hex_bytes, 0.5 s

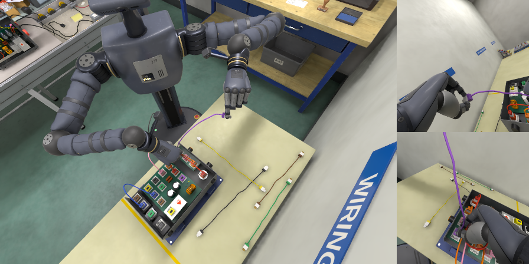R -147 716 265, 7 93 36, 81 16 -57, 0, tips 16 40 125, 17 52 126, 7 45 63, -10 43 56, -22 41 51. L 52 498 302, -11 76 -64, 7 65 76, 5, tips 15 -32 124, 16 -58 126, 6 -45 62, -10 -43 56, -22 -42 51. Base. Camera 862, -7 90 43, 100 8 0

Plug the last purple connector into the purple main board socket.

8487FE73A800800800FFF800800800800800800800800800800800800800800800800800800800800800FFF800800800800800800800800800800800800800800800800800800
